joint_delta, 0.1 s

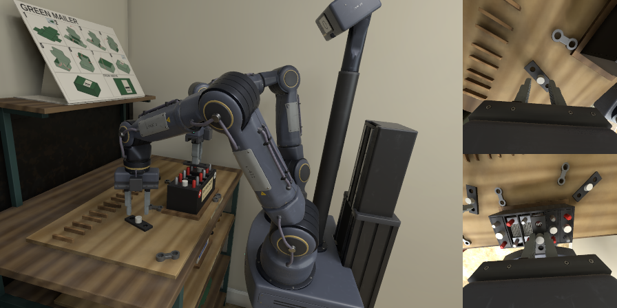R joints -50 22 -19 92 -10 78 37, 391 -44 160, 0 0 -100, -4 -100 0, 17. L joints -3 29 12 91 -28 68 -40, 488 169 59, 0 0 -100, -91 -41 0, 36. Torso joints 419. Base. Camera 131 786 449, 16 -94 -29, -98 -20 10

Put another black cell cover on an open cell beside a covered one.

R502500502506499493493492 B500500500
